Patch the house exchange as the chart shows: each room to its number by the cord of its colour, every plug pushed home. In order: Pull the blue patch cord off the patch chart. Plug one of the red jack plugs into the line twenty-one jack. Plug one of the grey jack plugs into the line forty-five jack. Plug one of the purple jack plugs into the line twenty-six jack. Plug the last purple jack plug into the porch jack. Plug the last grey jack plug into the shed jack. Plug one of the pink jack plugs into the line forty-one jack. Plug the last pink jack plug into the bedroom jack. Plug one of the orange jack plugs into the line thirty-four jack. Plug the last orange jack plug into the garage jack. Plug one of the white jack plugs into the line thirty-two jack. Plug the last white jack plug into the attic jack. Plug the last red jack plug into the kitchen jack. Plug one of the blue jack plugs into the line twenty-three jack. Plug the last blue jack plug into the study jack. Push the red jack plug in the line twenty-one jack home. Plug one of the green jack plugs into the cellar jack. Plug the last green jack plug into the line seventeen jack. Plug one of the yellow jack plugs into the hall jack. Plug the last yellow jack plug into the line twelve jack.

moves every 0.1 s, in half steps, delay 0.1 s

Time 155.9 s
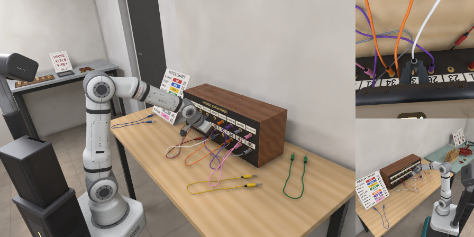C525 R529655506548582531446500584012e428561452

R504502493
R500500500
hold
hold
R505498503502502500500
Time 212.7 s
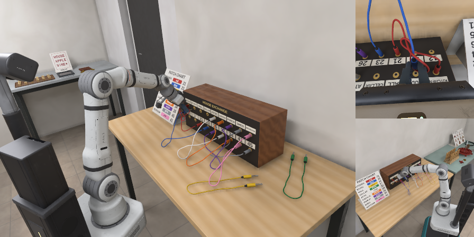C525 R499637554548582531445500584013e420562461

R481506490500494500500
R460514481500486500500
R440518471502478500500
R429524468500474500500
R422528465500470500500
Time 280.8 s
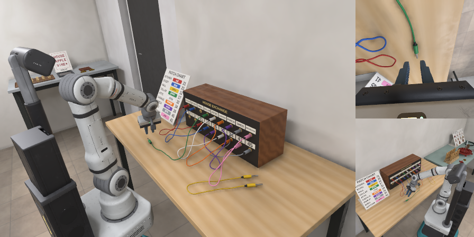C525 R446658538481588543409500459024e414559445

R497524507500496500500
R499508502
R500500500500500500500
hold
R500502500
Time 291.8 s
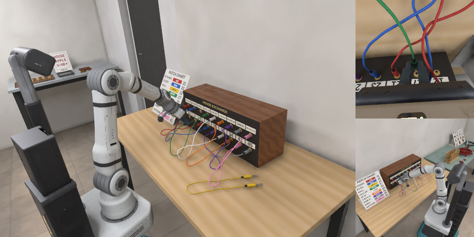C525 R498656553548582532445499584013e427561466

R516500515500502498500
R517498512
R521498511
R524500515
R526500516
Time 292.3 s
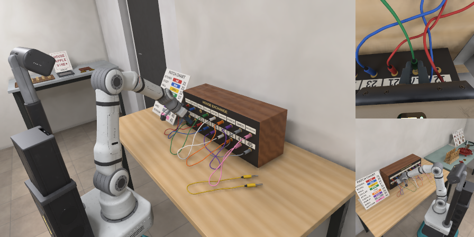C525 R503656557549582531447500585013e430562470

R526500516
R526498516
R529500518
R522500513
R514498509
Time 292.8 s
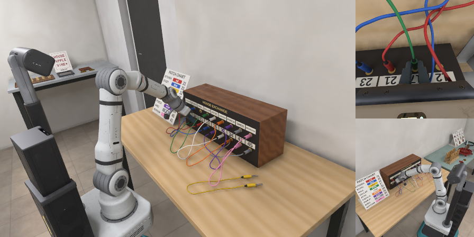C525 R507656559549582530447501585013e432563473

R507498504502500500500
R502500501
R500500500
hold
hold
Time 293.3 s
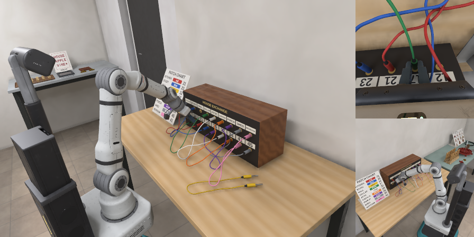C525 R506656559549581531447501585013e432563473

R500498500500500500511
hold
hold
hold
R495494497
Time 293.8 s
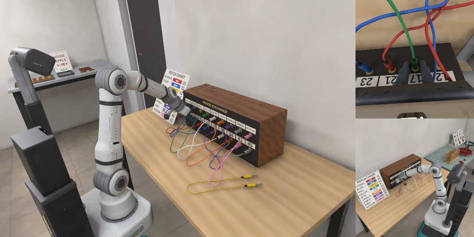C525 R506655559549581531446501584024e432563472

R484478492500500502500
R472458484
R461440476
R458426469
R459414465
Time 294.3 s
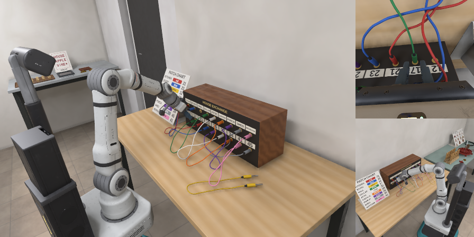C525 R499644554549581531447500585024e424560462

R476418450500502500500
R506440429500506500500
R532466410500508502500
R549486404500508502500
R555496403500510500500
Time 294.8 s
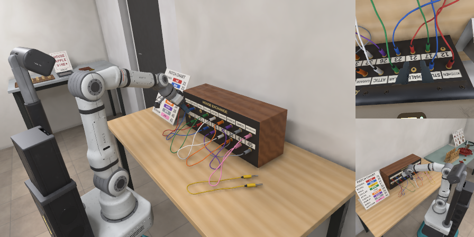C525 R501630538550581530450499586024e416559450

R557500404498510500500
R557500404498510500500
R557500404500508500500
R557500404500508500500
R557500404498510500500
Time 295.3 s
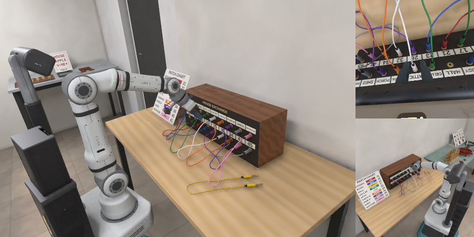C525 R517630510552582526457499590024e411559446

R559500404498510499500
R559498404500510498500
R559498404500510500500
R558498406498510500500
R557500404498510500500
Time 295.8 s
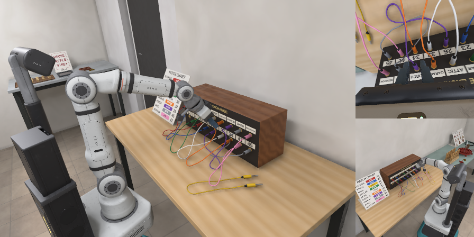C525 R533630486553582521465499594024e414559448

R559500404500510500500
R559500404500510500500
R559500404498508499500
R556512408498508499500
R554534415500508500500
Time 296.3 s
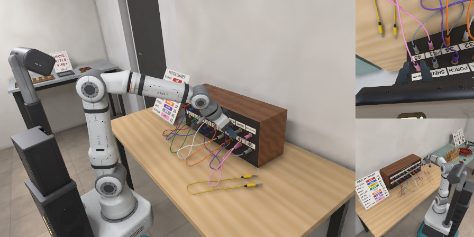C525 R548630461555582516472500596024e425559449

R543564438500508500500
R527590467
R514604490
R508604498
R504588501
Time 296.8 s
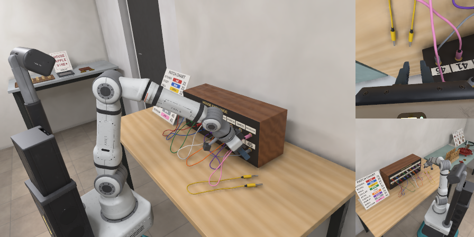C525 R555653452555582514475500597024e440562447

R502564501
R500538500
R500516500
hold
hold
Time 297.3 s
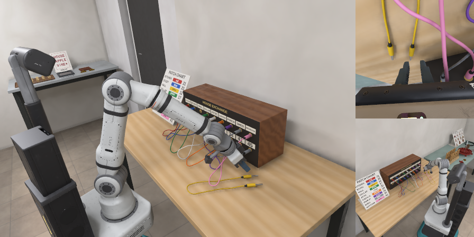C525 R556662452555582514475500597024e444563447

hold
R501510498499502504500
R505520497498506511500
R507534494495510515500
R507540494495510515500
R505542497496506511500
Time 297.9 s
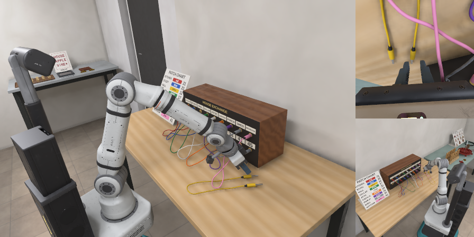C525 R557667452549586510480500598024e450565448

R504534499499502506500
R500520500
R500508498
hold
R500502500
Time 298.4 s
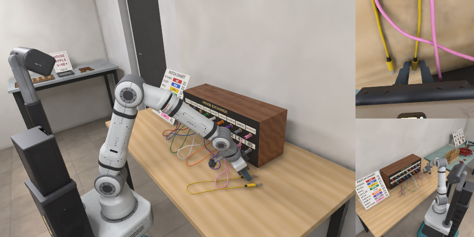C525 R557673451546588509482500598024e454566448

R500500500500502500476
hold
R500500500500500500500
hold
hold
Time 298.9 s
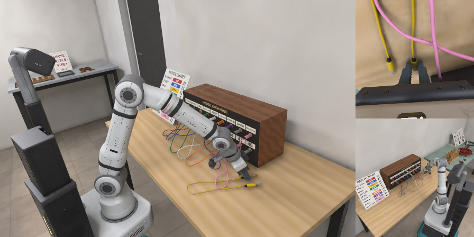C525 R557673451546588509482500598013e454566448

hold
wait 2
R496484491501494496500
R489466478502488489500
R476448458503482485500
R462444443503480487500
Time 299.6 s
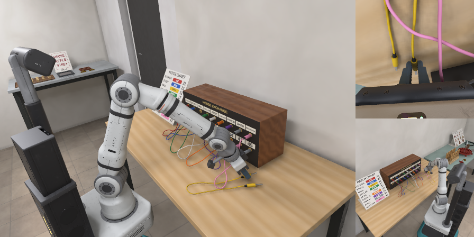C525 R555667447551585513475500597013e448564446

R442454429501486496500
R424472423497494505500
R417482421496498511500
R416486423495500515500
R408486433492498520500
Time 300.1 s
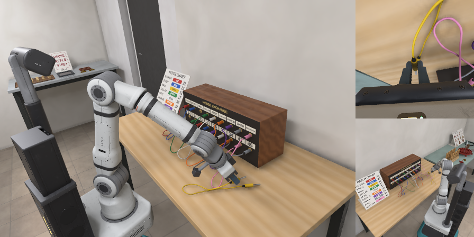C525 R537659427547587516469500595013e433560443

R401482454491498525500
R398478494489496531500
R400476530488496538500
R410474563486494538500
R420474577486494538500
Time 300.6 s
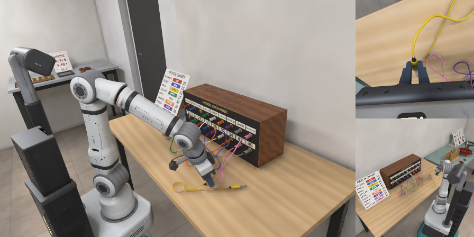C525 R514654425526596509466500594013e420559447

R428474587486494536500
R433474590487494532500
R438472595491492525500
R446472599494492518500
R457470605498490509500
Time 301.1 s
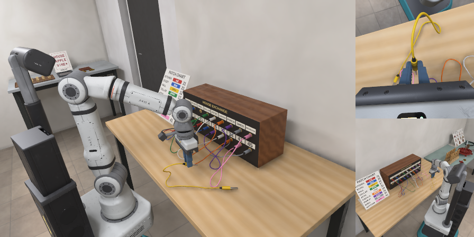C525 R495646451499600499459501591013e406559448

R466470607500490502500
R473468609503490495500
R479468610506490490500
R481468611507490488500
R483468611507492488500
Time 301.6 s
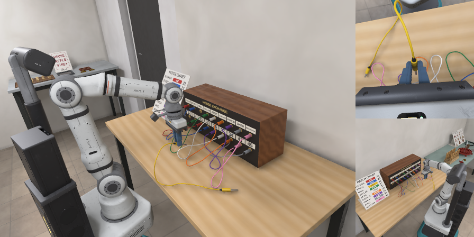C525 R487638479504600501451501587013e401560442

R488470612507492488500
R494472614509492486500
R507478616512492483500
R519482615514494480500
R535488613515498476500
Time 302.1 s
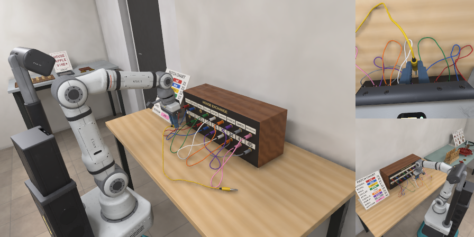C525 R486632508517598510445501584013e407559441

R545494611516500474500
R553498609518500473500
R555502602518500473500
R556514587513500478500
R553526568509500486500
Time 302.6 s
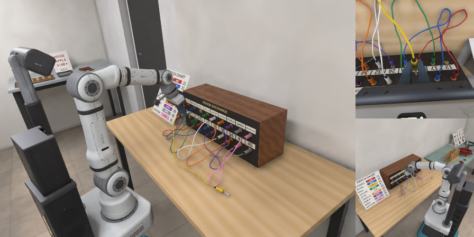C525 R498632534536590523445501584012e418559451

R546532547
R536528529
R520516514501500498500
hold
hold
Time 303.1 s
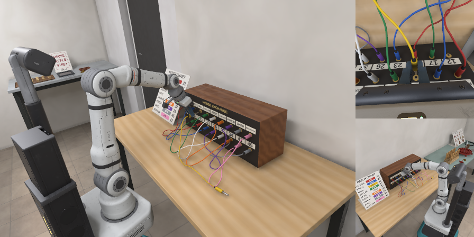C525 R506638541539588525445500584013e424560458

hold
R505496505502500500500
R510494506503502497500
R510496506
R508498506
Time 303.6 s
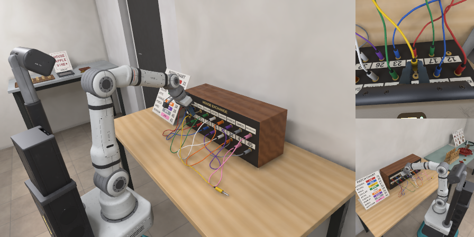C525 R507637542541588526446500584013e424560459

R512498507
R517500510
R521500511
R525498517
R525498517
